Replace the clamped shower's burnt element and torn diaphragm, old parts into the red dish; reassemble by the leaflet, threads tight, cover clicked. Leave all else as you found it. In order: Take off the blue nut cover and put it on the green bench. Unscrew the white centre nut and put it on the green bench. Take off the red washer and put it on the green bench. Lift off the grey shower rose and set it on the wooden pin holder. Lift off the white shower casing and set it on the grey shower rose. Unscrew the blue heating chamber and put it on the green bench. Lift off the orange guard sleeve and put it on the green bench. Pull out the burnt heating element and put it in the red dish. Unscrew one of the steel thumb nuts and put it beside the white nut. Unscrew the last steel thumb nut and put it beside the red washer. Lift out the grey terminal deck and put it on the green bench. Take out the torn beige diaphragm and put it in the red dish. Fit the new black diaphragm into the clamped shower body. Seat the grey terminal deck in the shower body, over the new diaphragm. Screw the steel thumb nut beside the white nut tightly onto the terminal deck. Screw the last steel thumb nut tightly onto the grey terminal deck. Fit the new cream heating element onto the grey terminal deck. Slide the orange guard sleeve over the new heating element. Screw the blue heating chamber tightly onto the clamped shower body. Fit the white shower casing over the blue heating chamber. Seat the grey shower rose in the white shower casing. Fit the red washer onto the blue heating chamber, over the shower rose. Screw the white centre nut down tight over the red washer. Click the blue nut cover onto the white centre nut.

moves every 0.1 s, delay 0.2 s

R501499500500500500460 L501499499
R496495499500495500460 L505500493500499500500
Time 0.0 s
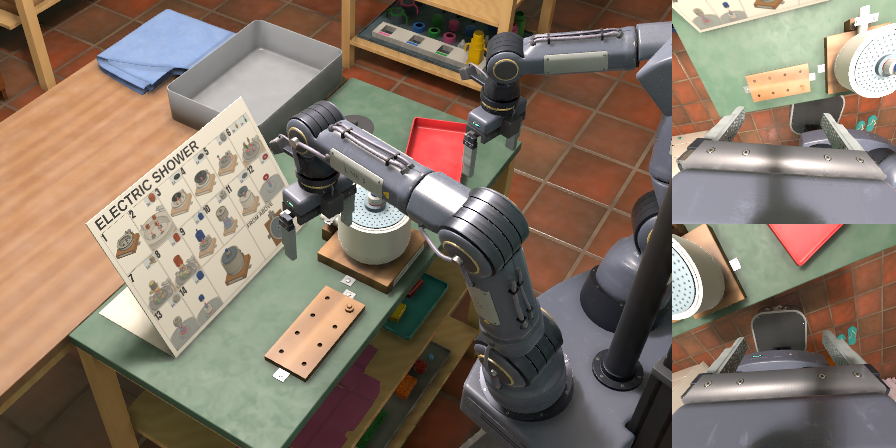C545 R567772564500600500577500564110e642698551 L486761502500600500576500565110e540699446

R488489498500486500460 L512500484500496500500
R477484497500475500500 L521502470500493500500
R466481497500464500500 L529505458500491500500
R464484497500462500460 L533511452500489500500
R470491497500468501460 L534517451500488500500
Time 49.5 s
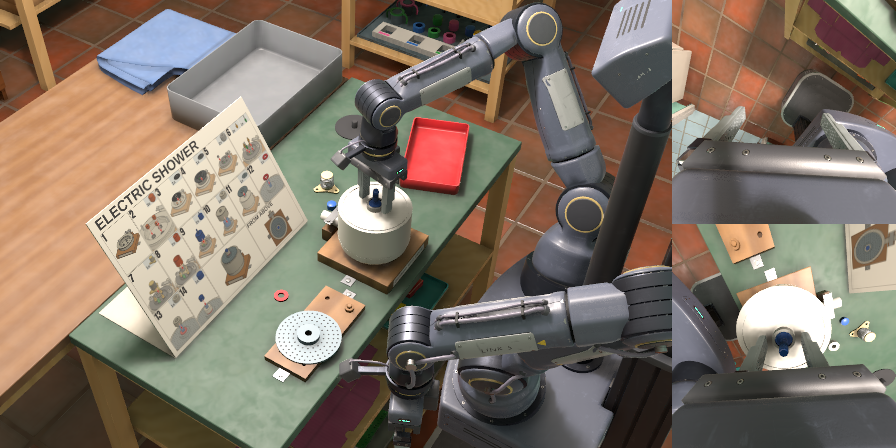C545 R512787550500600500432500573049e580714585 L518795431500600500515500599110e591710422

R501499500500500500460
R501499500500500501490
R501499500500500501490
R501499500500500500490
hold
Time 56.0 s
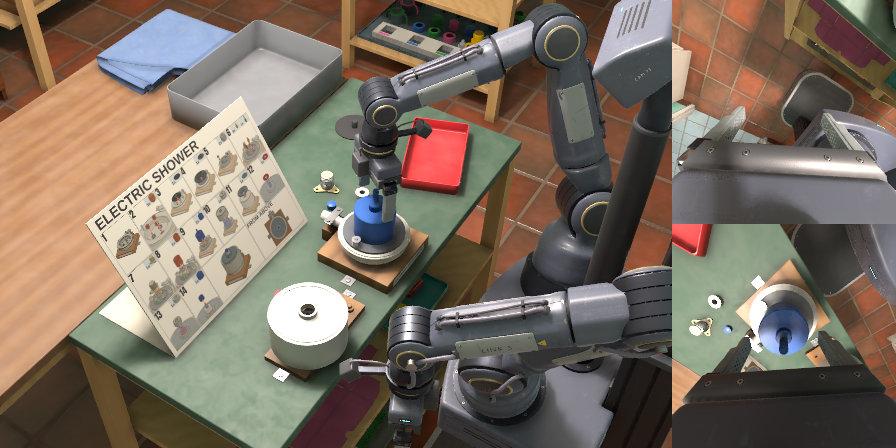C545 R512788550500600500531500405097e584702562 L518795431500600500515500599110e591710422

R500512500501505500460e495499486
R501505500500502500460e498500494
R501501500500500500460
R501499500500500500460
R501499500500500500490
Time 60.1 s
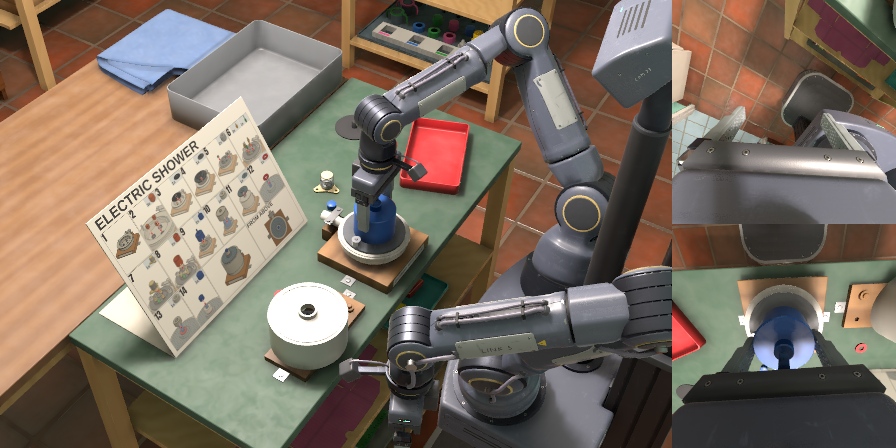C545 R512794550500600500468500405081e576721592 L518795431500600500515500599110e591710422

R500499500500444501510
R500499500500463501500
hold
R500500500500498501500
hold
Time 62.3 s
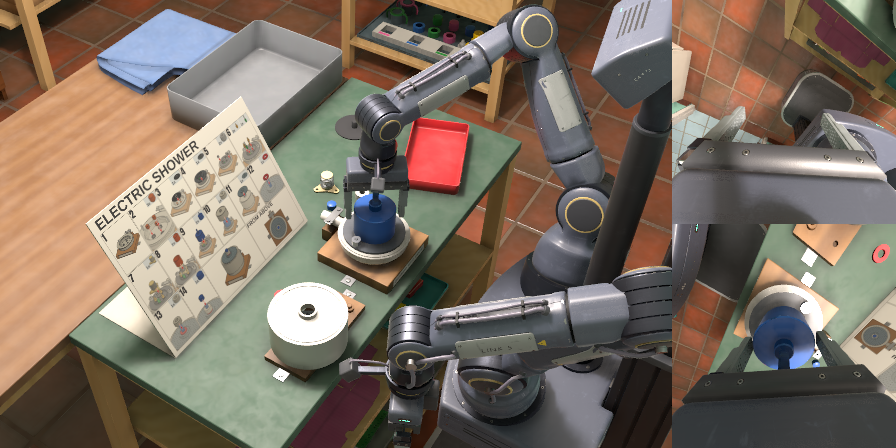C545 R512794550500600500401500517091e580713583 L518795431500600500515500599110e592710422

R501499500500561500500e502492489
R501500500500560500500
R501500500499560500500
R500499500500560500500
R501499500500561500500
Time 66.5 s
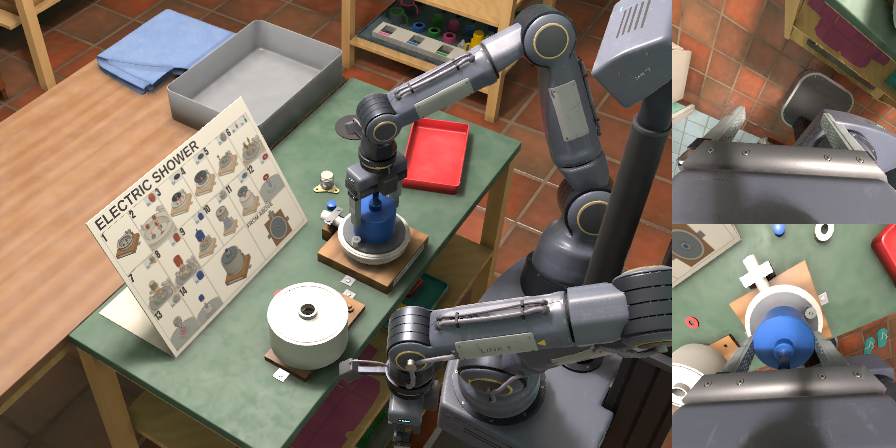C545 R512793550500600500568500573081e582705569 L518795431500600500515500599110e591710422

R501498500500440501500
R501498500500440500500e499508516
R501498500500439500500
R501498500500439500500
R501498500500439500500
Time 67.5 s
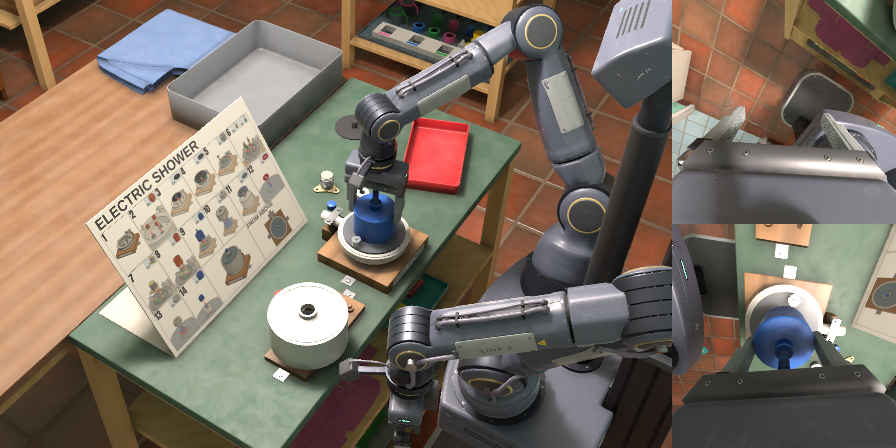C545 R512793550500600500401500516081e580713583 L518795431500600500515500599110e592710422

R501497501500440500500
R501497501500440500500
R501497500500440500500
R501497500500439500500
R501497500500440500500
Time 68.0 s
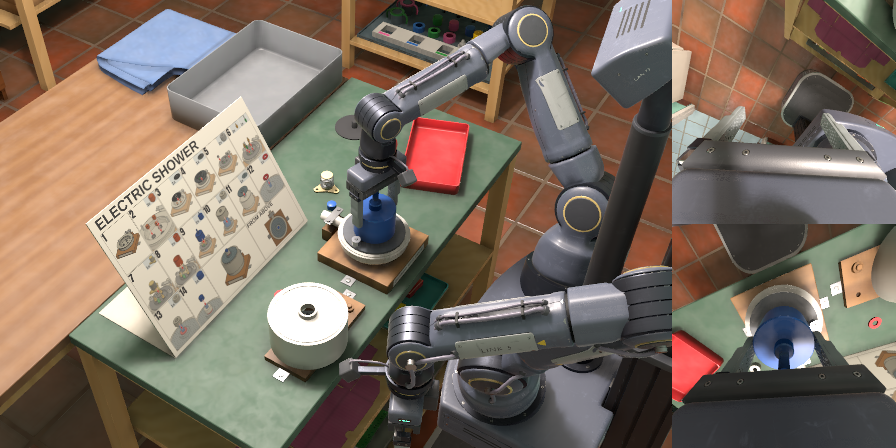C545 R512793550500600500440500420081e577720590 L518795431500600500515500599110e592710422

R500497500500440501500e494516513
R500497500500444501500
R501498500500464500500
hold
hold
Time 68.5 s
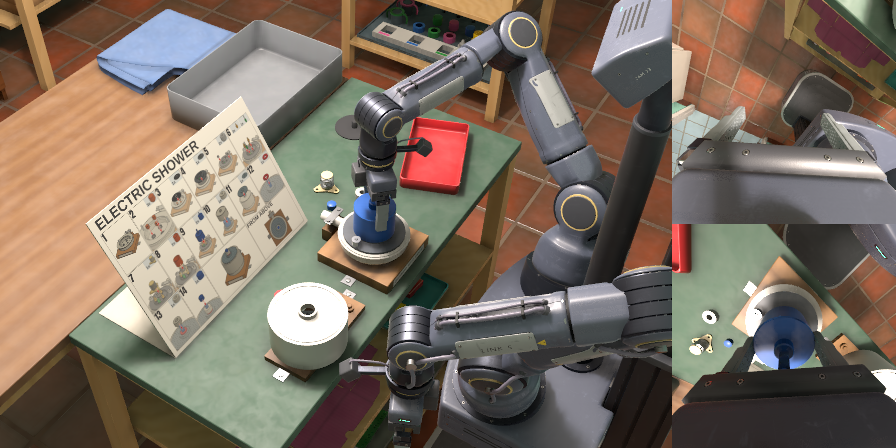C545 R512792550499600500537500407081e575726596 L518795431500600500515500599110e591710423

R501499500500500500500
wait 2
R501488500
R501477500
R501469499
R502466500500501500500
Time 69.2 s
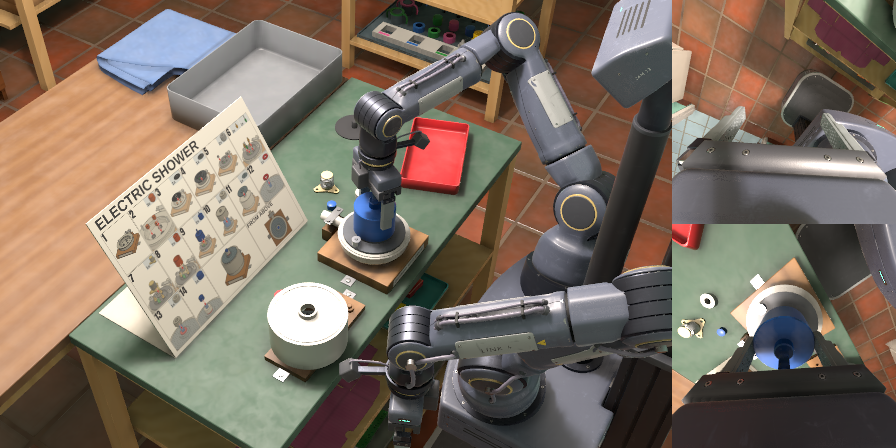C545 R512789550500600500541500409081e576725595 L518795431500600500515500599110e591710423

R503458501500509500500
R505451503500519500500
R513459510501527500500e520483492
R521477518500532500500
R529500525500541500500
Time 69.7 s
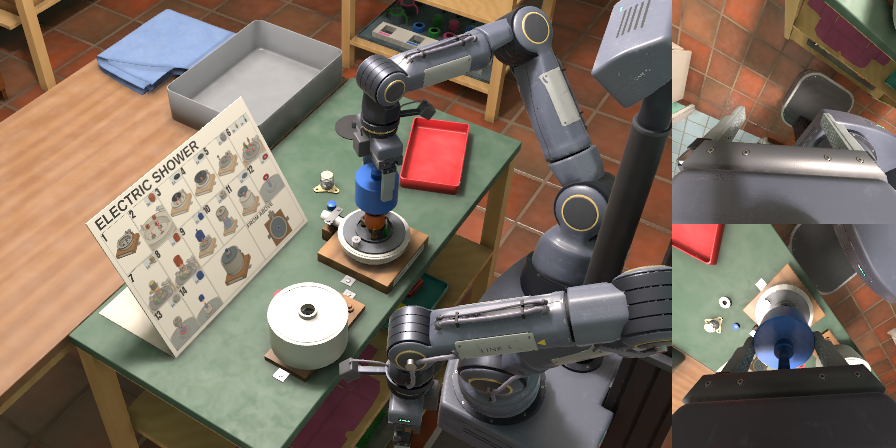C545 R513771551500600500529500404081e579719591 L518795431500600500515500599110e591710423

R534520529500550500500
R535533530500557500500
R532539527500558500500
R529543525500558500500
R528546525500558500500
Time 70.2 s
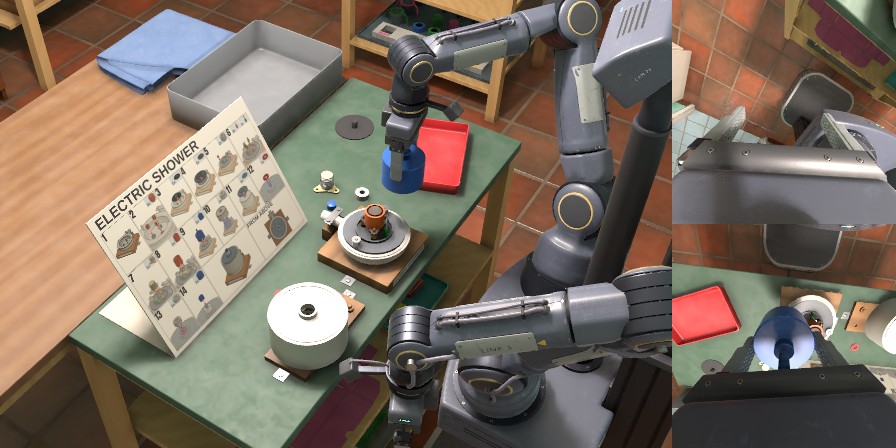C545 R529775565499600500444500417081e605709588 L519795431500600500515500599110e591710422

R526549523500555500500
R523549520500547500500
R516544513500532500500
R508535506500517500500
R502524501500507500500
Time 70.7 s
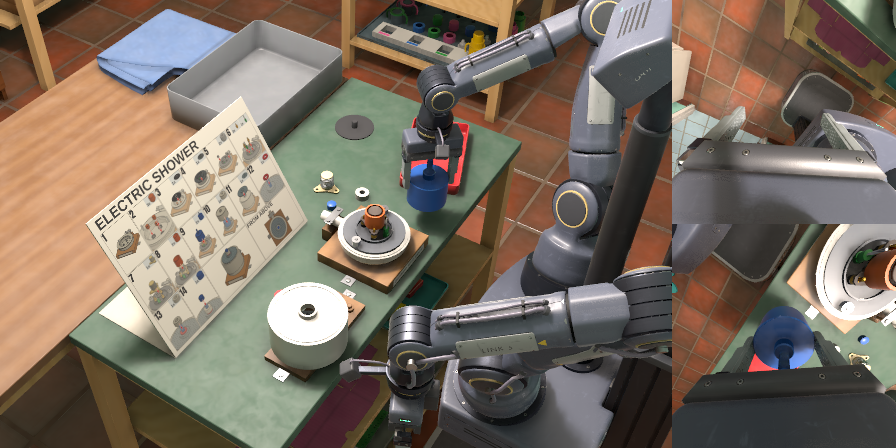C545 R541798575500600500400500491081e611707585 L519795431500600500515500599110e592710422

R500516500
R500507500
hold
hold
R501500500500500500511
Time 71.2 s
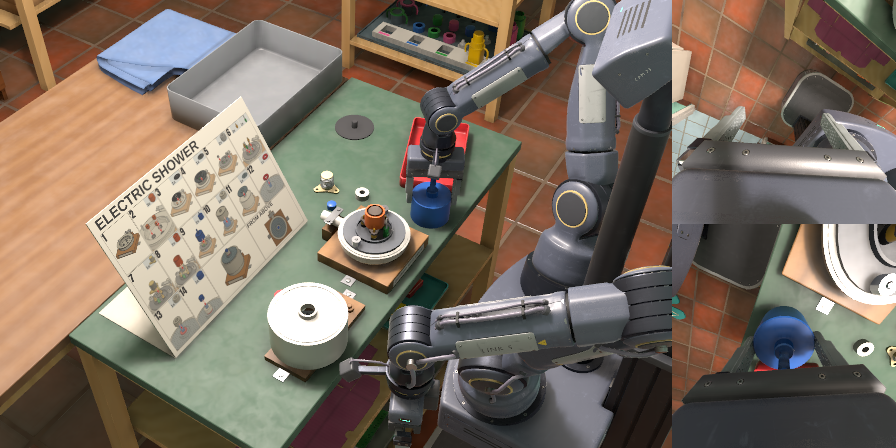C545 R543810577500600500400500507081e608709589 L518795431500600500515500599110e592710422

hold
hold
hold
R500498500
R500489500
R500479500
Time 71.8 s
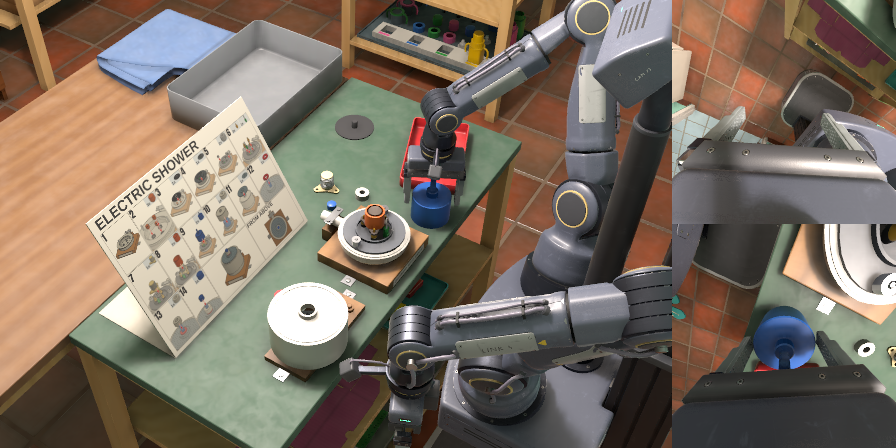C545 R543810577500600500400500507092e608709589 L519795431500600500515500599110e592710422

R501472499500501500500
R499468499500504500494
R495460495500515500500
R489453489500528500500
R479453481500541500500e493497495
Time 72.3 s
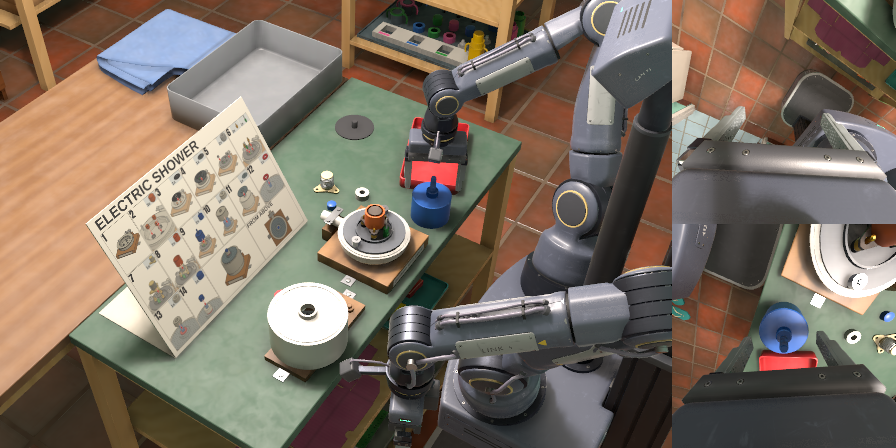C545 R542795576500600500401500516092e613705582 L519795431500600500515500599110e592710422

R471459474500548500494
R463468468499553500500
R459479463499554500494
R458494462500553500500
R460507464500550500494
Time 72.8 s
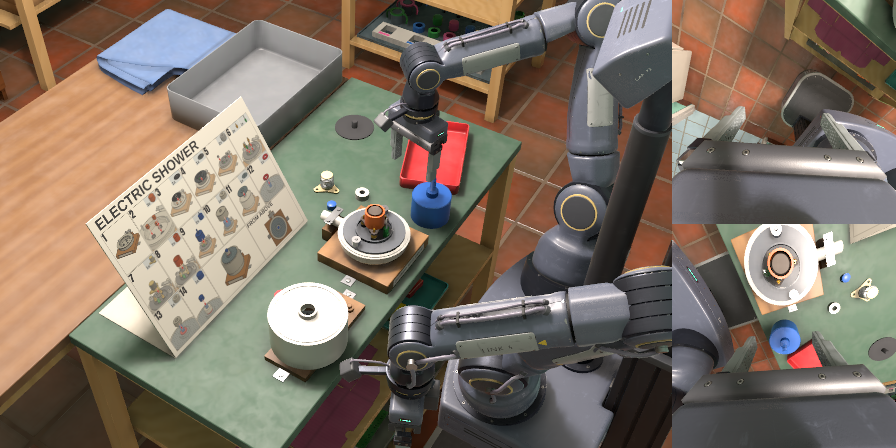C545 R526776563500600500447500585074e601705581 L519795431500600500515500599110e592710423

R469521472500542500500
R480529482500532501494
R491531492500520501500
R497530497499512501494
R500525500
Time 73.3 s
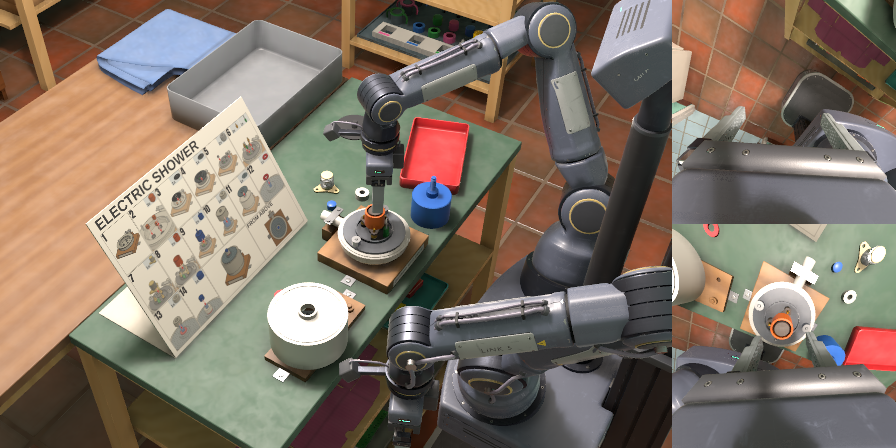C545 R512786550500600501510499599062e583708577 L518795431500600500515500599110e592710423

R501518500500502500494
R501508500
R501503500500500501494
hold
R501499500500500500494
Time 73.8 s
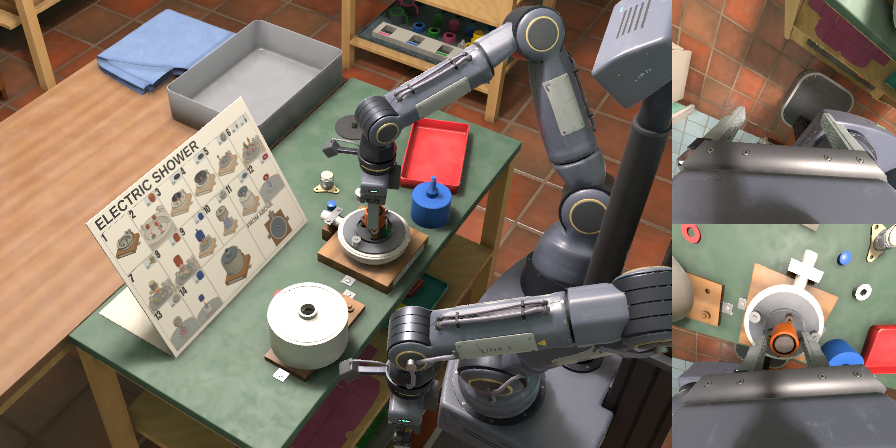C545 R512794550500600500516500599044e580709577 L518795431500600500515500599110e592710422

hold
R501499500500500500494
hold
R501499500500500500494
hold
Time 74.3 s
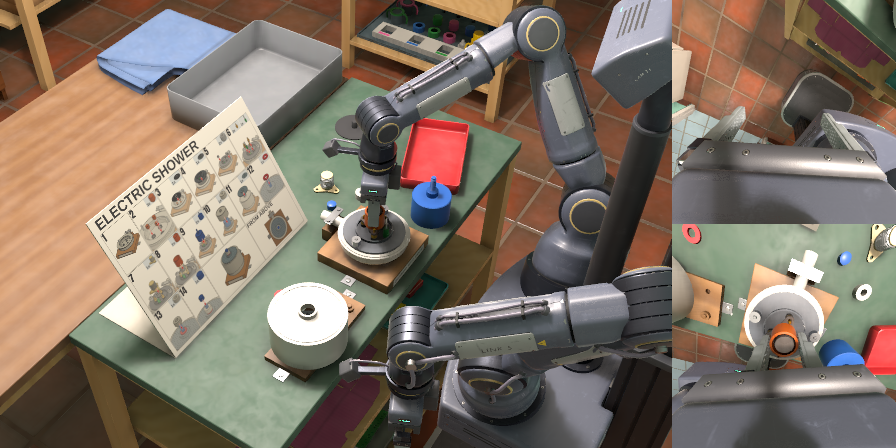C545 R512794550500600500516500599038e580709577 L518795431500600500515500599110e592710422

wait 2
R501489500
R501479500
R501471500e508496500
R500469501
R497471508500499500500
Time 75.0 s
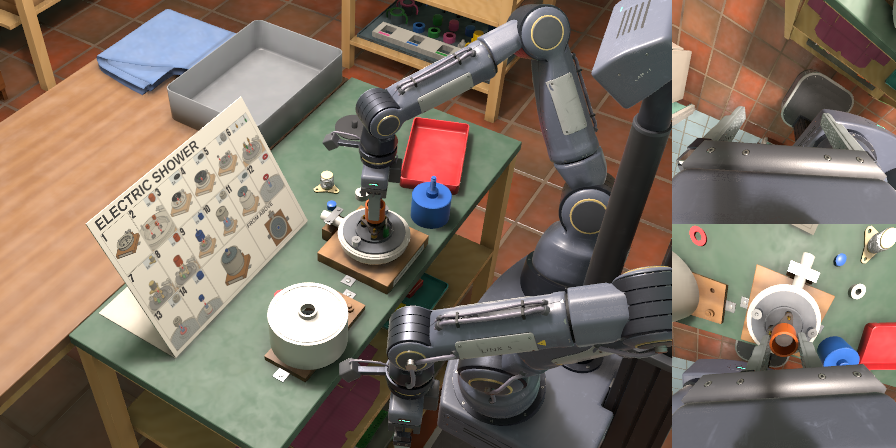C545 R512787550500600500516500599038e582708577 L518795431500600500515500599110e591710423

R494476516500497500500
R488486532500496500500
R481497546500494500500
R477508555500493500500
R477514557500492500500
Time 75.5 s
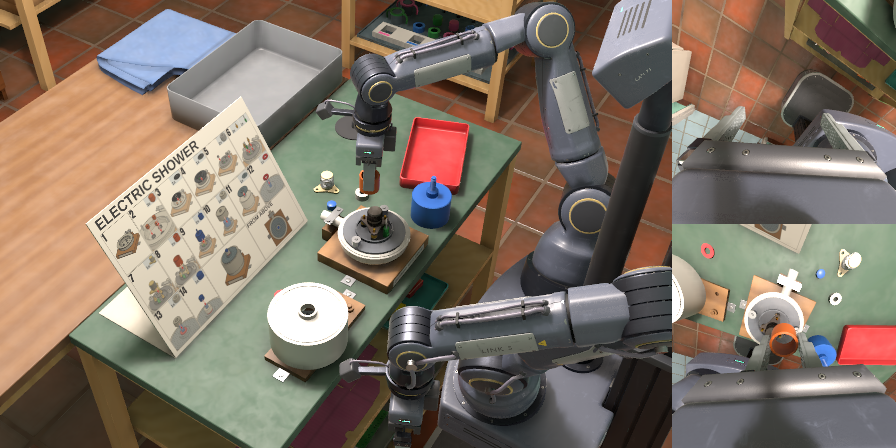C545 R507778562500600500510500600038e582709580 L518795431500600500515500599110e591710422

R478518556500491500500
R478520554501491501500
R477523554501491501500
R478525552501491501500e478531518
R479529552500491500500
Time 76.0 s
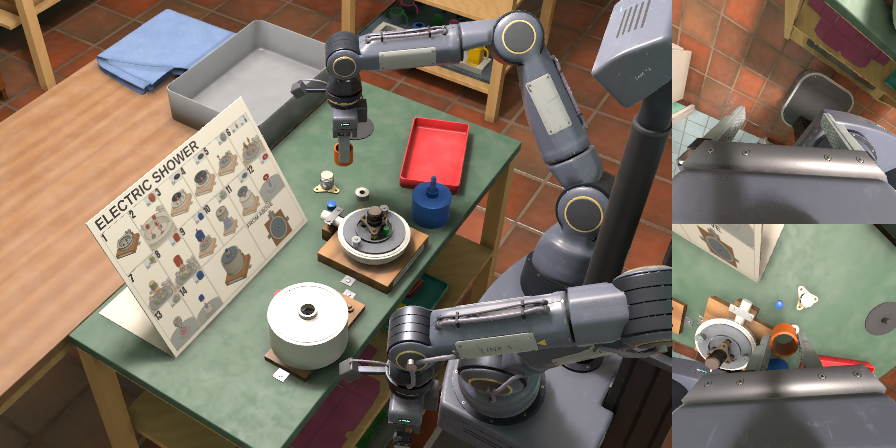C545 R496786589500600500496500600038e575718587 L518795431500600500515500599110e592710422

R480532550500492500500
R482535543501493501500
R484538537501494501500
R490536523501496501500
R496531510
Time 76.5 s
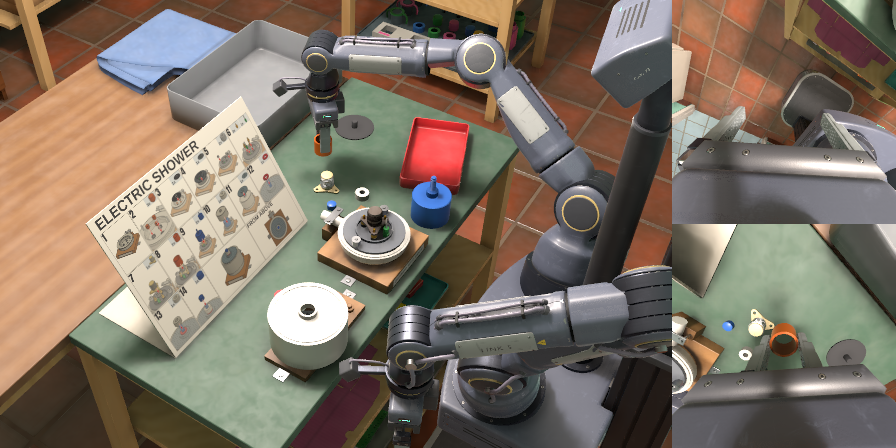C545 R486802614500600500481500598038e563736595 L518795431500600500515500599110e592710422

R499521502
R500514500
R501507499
hold
R500499499
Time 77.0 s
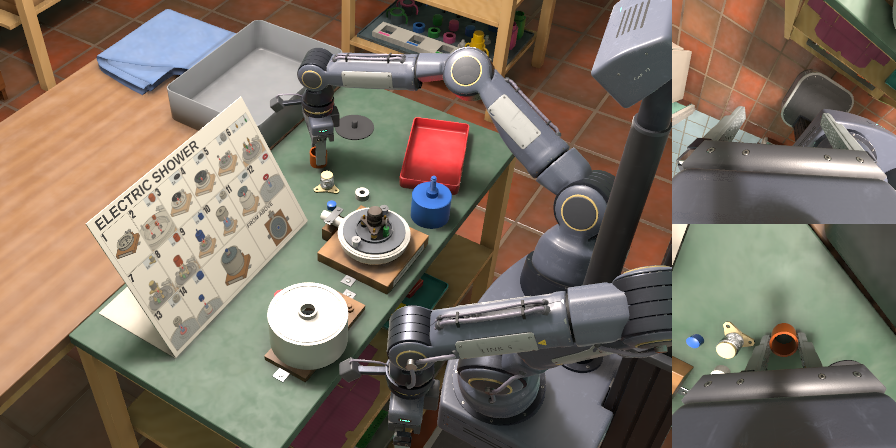C545 R484816619500600500479500598038e559745597 L518795431500600500515500599110e592710423

R500499499
R501499499500499500500
R501499499
R501499500500500500511
hold
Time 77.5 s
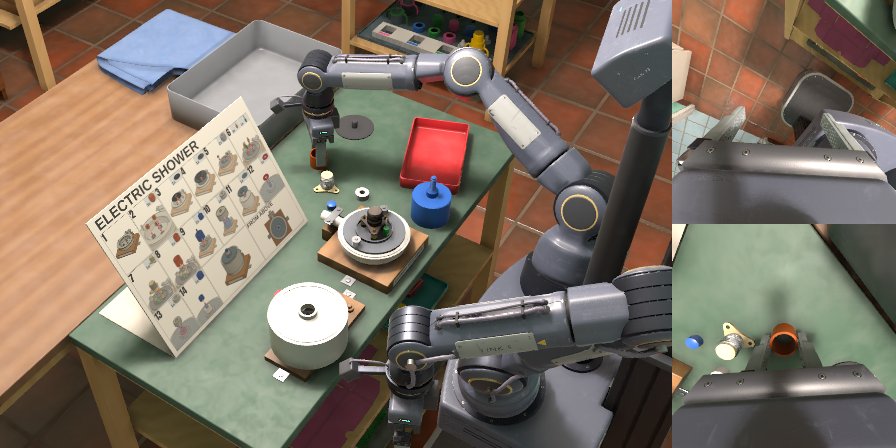C545 R484816618500600500478500598038e559745597 L518795431500600500515500599110e592710423

hold
hold
hold
hold
R501494499
R501484499
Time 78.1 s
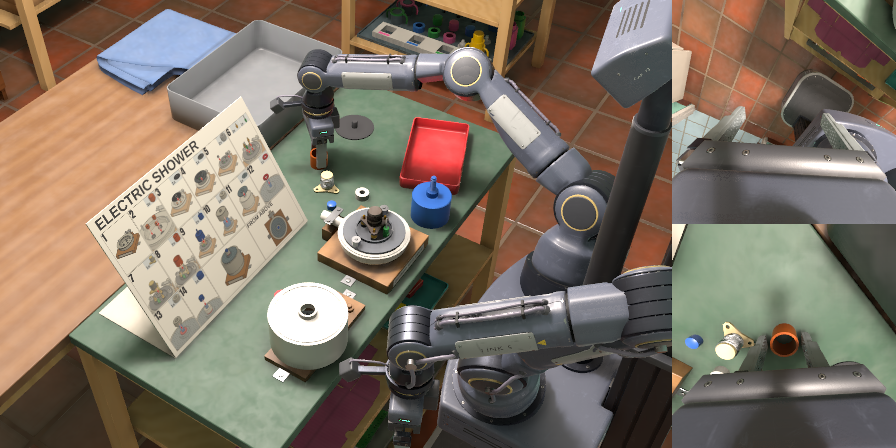C545 R484816618500600500479500598049e558745597 L518795431500600500515500599110e592710422

R501474498500500500496
R502468496500501500500
R506465487500503500500
R513462472500504500500
R518464459500506500500e524466494
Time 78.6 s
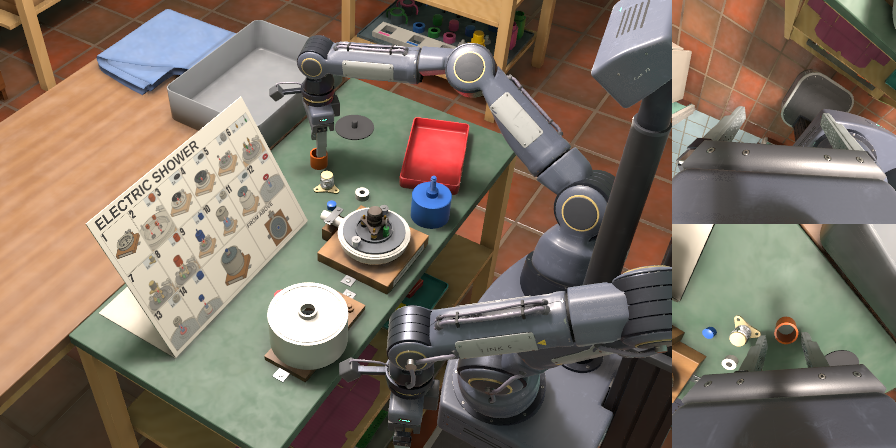C545 R485803616500600500480500598045e560739595 L518795431500600500515500599110e592710423

R522467452500508500500
R523472449499509500500
R523476448499509500500
R523479446499509500500
R524481445500509499500
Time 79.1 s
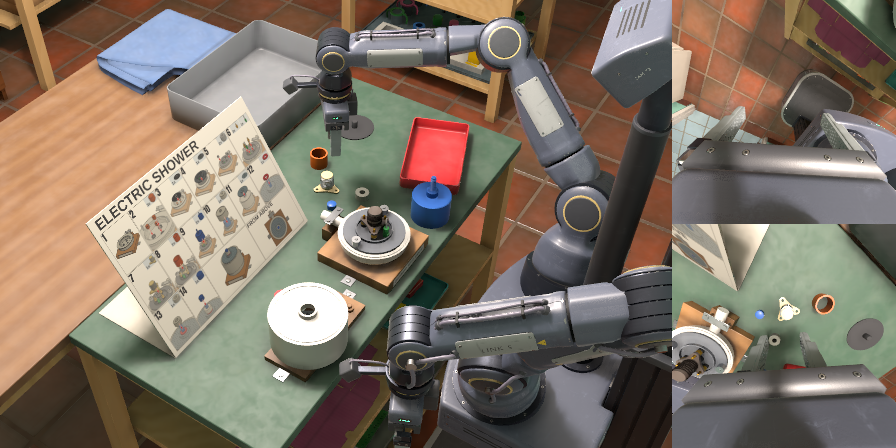C545 R495787592499600500494500600045e573721589 L518795431500600500515500599110e591710423

R525484444500509499500
R525487444499508500500
R524492446499507500500
R522498450500507500500
R518507460500505500500
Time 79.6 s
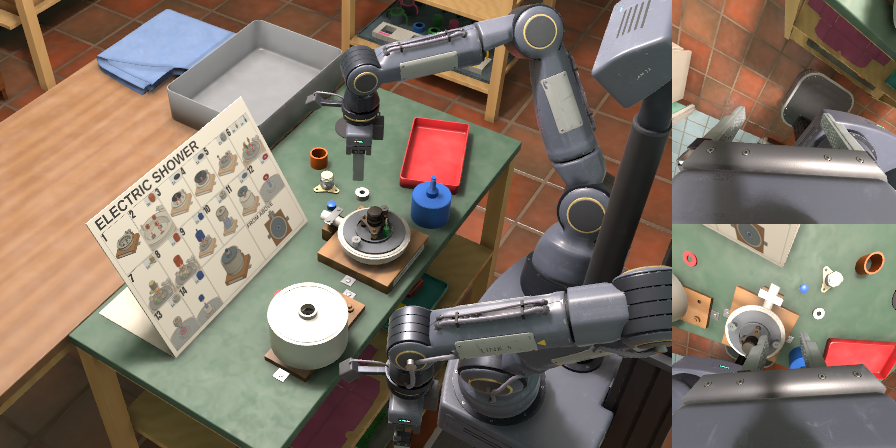C545 R507780563500600500509500600045e582710580 L518795431500600500515500599110e591710423

R513516473499503500500e500499497
R507523486499502499500e495503502
R503527494e492505503
R501525498e492505503
R501521500
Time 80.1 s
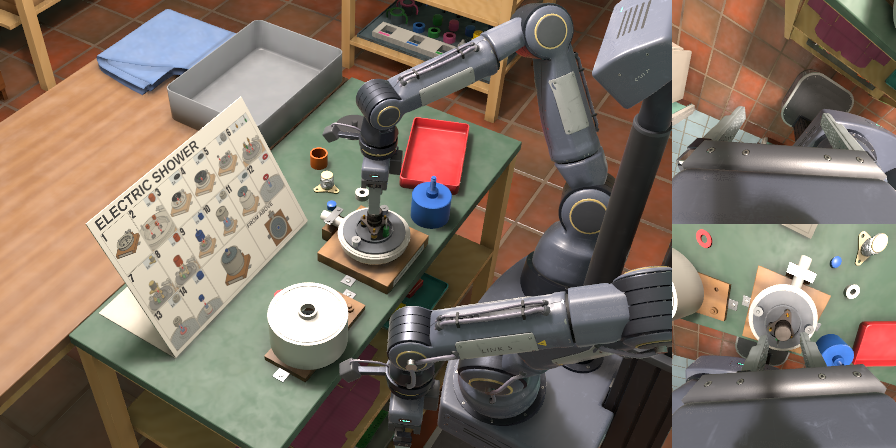C545 R512787550500600500515500599045e583708577 L518795431500600500515500599110e592710422

R501514501500500501460
R501506501500500501460
R500501500500500500460
hold
R501499500500500500460
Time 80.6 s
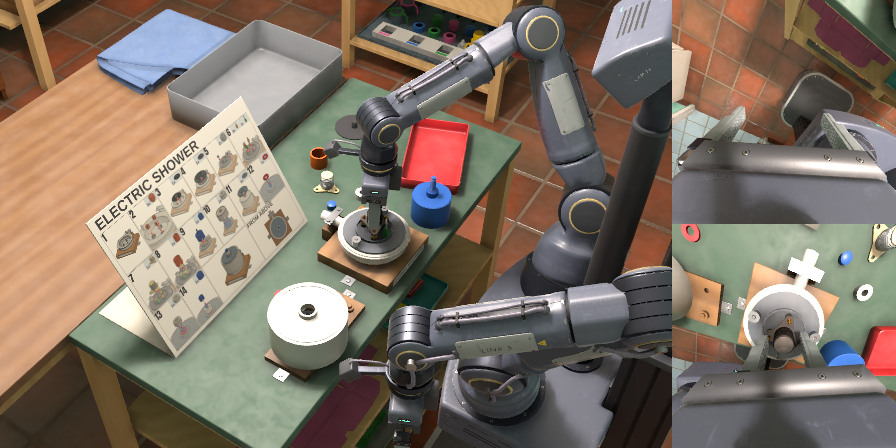C545 R512795550500600500515500599044e580710578 L518795431500600500515500599110e592710423

R501499500500500500470
hold
hold
hold
hold
R501489500
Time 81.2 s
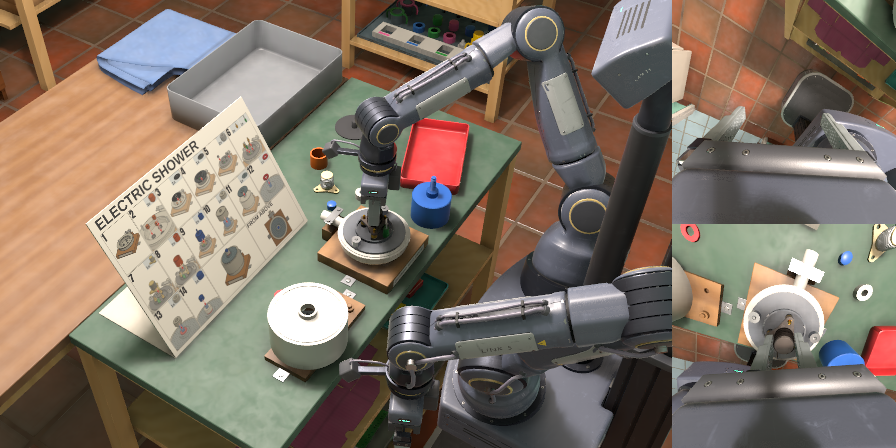C545 R512795550500600500515500599029e580710578 L518795431500600500515500599110e592710422

R501478500
R501468500
R502465503
R508461513500501500500
R514460526
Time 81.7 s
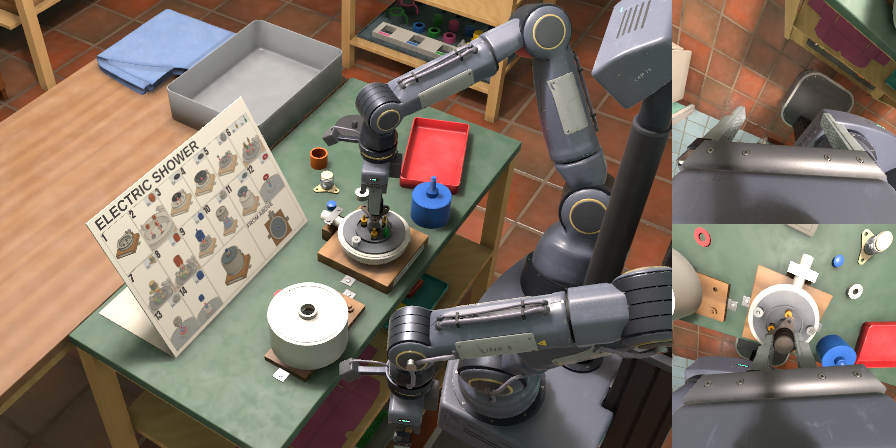C545 R512784551500600500515500599029e583708577 L518795431500600500515500599110e592710422

R521469540500502500500
R526481550500502500500
R529493555500502500500
R529501557500502500500
R529508557500502500500
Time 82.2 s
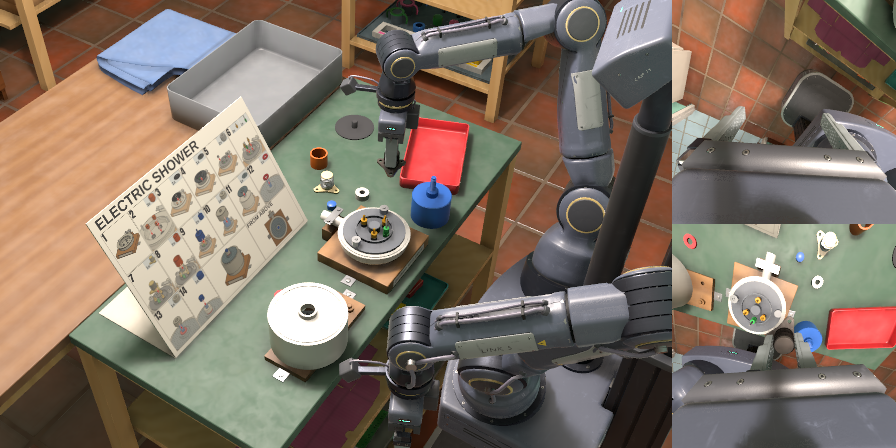C545 R521771568500600500518500598029e597704578 L518795431500600500515500599110e591710422

R528512555501502500500
R528515554501503499500
R528518555
R527520553500502500500
R528523553500503500500
